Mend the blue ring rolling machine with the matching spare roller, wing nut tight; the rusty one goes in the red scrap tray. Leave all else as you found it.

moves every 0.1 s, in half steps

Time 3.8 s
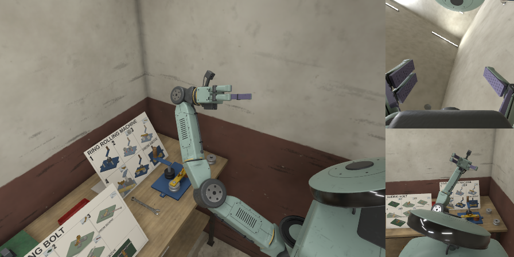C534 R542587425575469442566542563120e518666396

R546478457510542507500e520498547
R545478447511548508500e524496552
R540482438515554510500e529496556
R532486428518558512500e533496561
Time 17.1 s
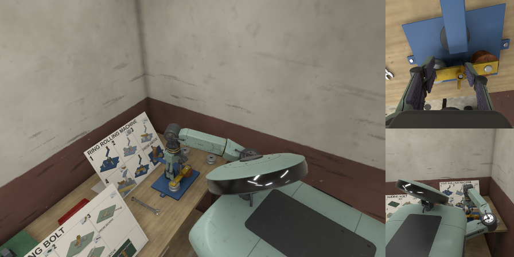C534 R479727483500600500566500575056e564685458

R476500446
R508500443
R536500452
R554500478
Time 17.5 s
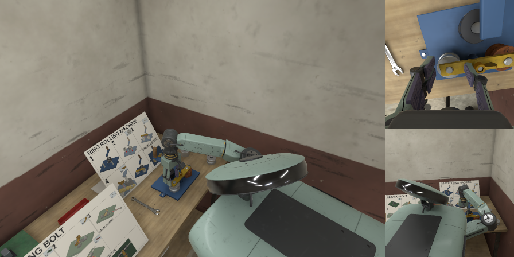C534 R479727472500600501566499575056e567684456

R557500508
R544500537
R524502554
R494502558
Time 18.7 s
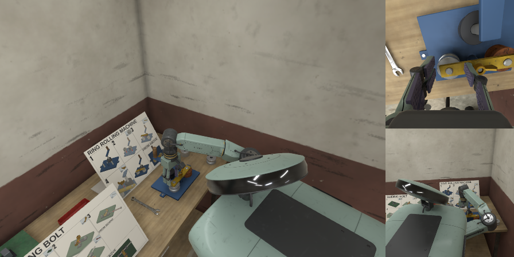C534 R479727473500600501566499575056e566684457

R559500502
R550500532
R529500552
R496500559
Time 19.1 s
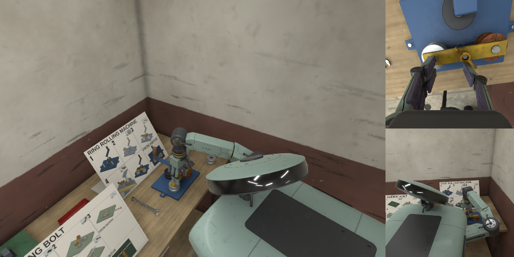C534 R488727477499600500566500575055e573687454

R469500550
R449500525
R441500498
R450500468
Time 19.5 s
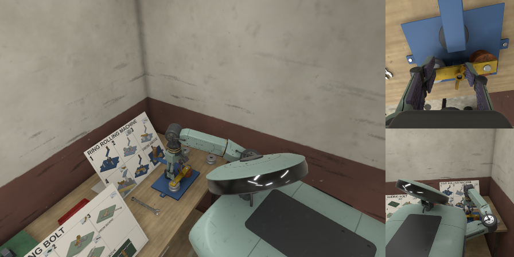C534 R480727483500600500566500575056e564686458

R470500450e487486501
R501500442e515488489
R531500450
R551500473
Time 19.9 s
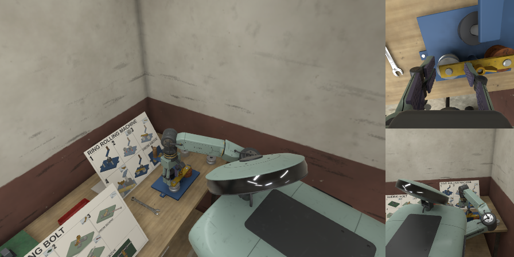C534 R479727473500600501566499575056e566684457

R559500498
R549500528
R530500550
R500500560
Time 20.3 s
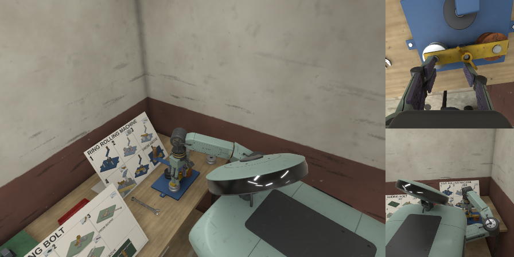C534 R488727477500600500566500575055e573687454

R474500554
R462500532
R461500511
R469500496
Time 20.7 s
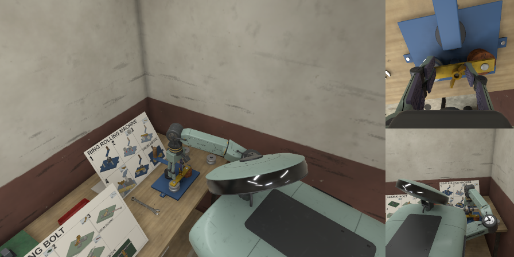C534 R482727484500600500566500575056e566687458

R483500495
R523500501
R556498505
R552498505
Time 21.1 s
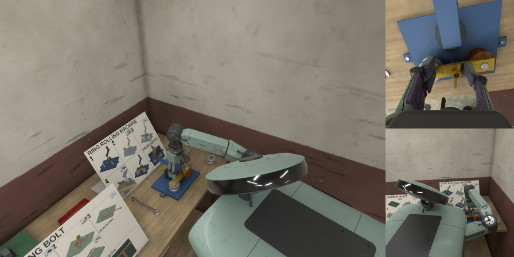C534 R485727484500600500566500575056e569687456

R523500502
R502500501
hold
hold
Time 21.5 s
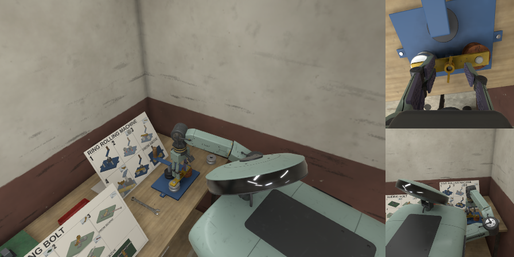C534 R488726484500600500566500575056e571688455

hold
R498500499500500500460
R500500500500500500460
R500500500500500500460
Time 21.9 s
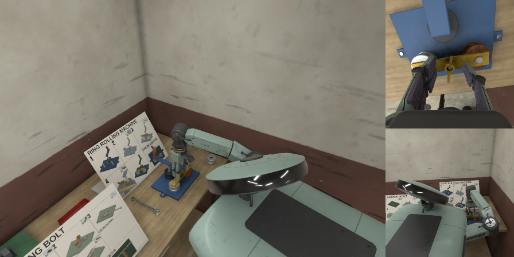C534 R488726484500600500566500575048e571687455

R500500500500500500460
R500500500500500500460
R500500500500500500464
hold
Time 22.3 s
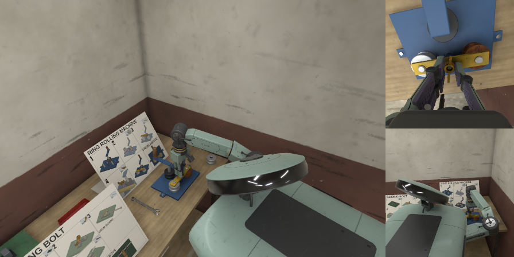C534 R488726484500600500566500575018e571687455

hold
hold
hold
R500498500500494500500
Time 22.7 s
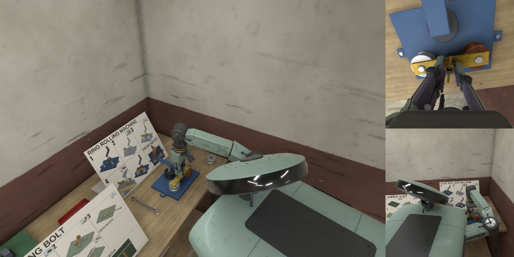C534 R488726484500600500566500575017e571687455

R500496500500480500500
R500496500500478500500
R498498499500486500500
hold
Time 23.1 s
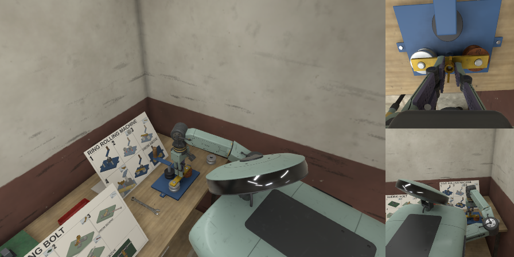C534 R488726484500600500556500583017e571688456

hold
R506478502500504500500
R513460505500510500500
R530466512500522500500e516474482
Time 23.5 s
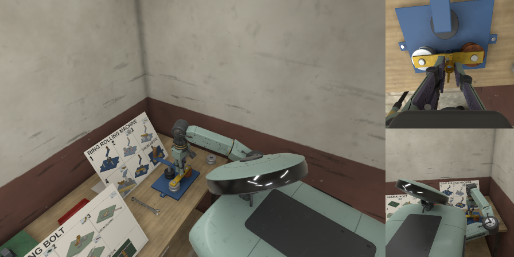C534 R490721485500600500560500580017e571686455

R543484517500532500500
R550496520500536500500
R553498519500538500500
R551500518500538500500
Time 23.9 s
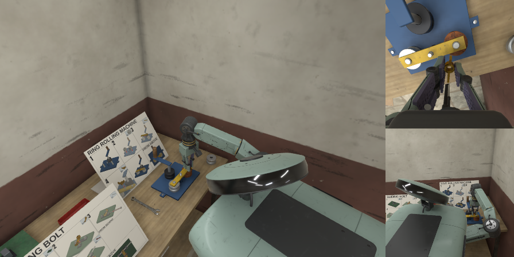C534 R500720489500600500579500562017e577684450

R550500520500538500500
R550500520501538498500
R552500521501538498500
R553500519500538500500
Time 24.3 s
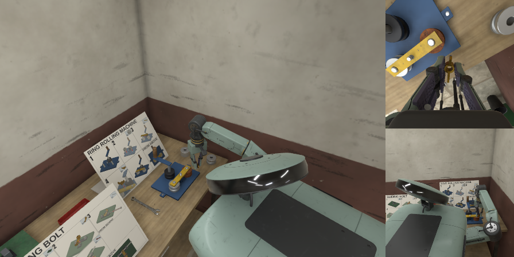C534 R511720493500600501592500538017e583683446

R552500521500538500500
R550502520500538500500
R550506520500536500500
R547518518500534500500
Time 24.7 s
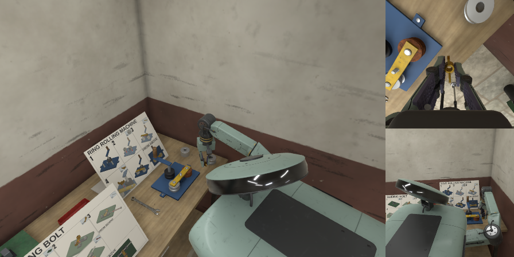C534 R521721497500600500599500513017e588683441

R539530515500528500500
R524542510501518498500
R512548503500508500500
R504548501e510516495
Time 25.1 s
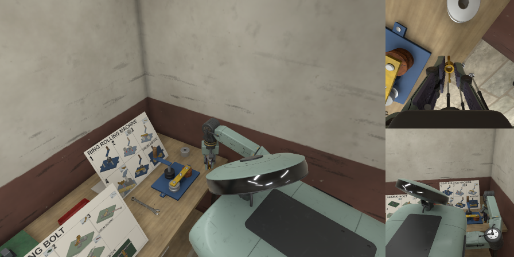C534 R526729498500600500600500501017e591687439

R502546501500502500500
R500544500
R498544499500500500500
R500540500
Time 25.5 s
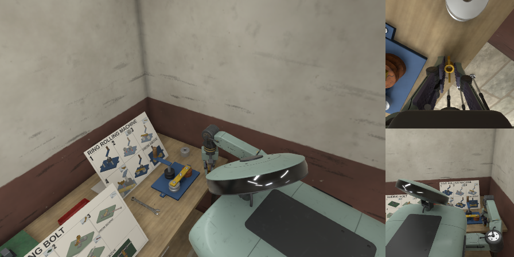C534 R526739498500600500600500501017e592690439

R500532500
R500520500
hold
hold
hold
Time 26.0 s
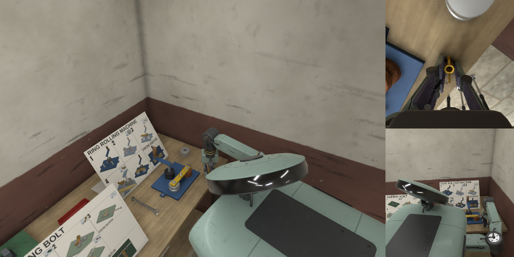C534 R526742498500600500600500501017e593693439

R500500500500500500527
hold
hold
hold
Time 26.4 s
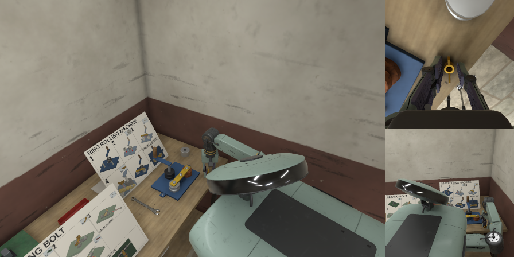C534 R526742498500600500600500501033e593693439

hold
hold
hold
hold
R500486500
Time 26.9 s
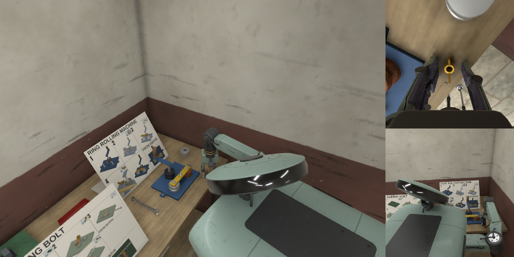C534 R526742498500600500600500501044e593693439

R500464500
R498444499
R496436499500502500500
R487436495500506500500
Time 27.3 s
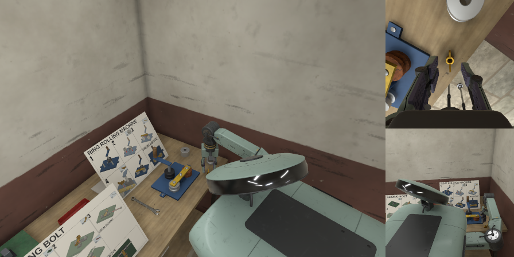C534 R525731498500600500600500500044e592688439

R474432490500512500500
R453444482500520500500
R433462474500528500500
R417480470500534500500
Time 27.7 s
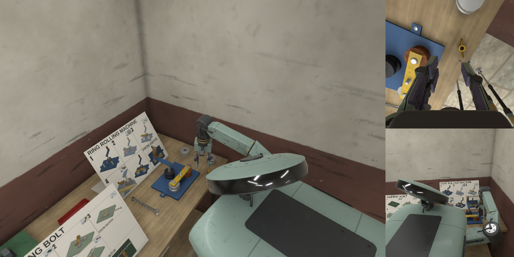C534 R514721494500600500599500484044e586680441

R414492468500536500500
R414498466500536500500e454486529
R414500468499536502500e451500537
R419504470499534502500e454500534
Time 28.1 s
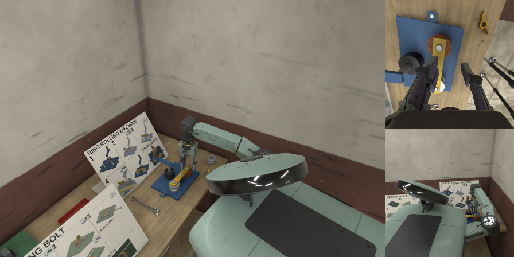C534 R496720488500600500591500459044e577677447

R432512475499528502500e461492523
R452522481499520502500
R476536490
R494540498500504500500
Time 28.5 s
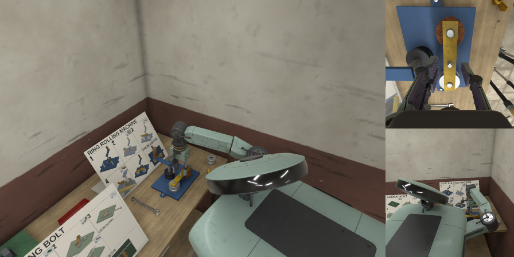C534 R488725485500600500586500449044e571676451

R500538500
R500528500
hold
hold
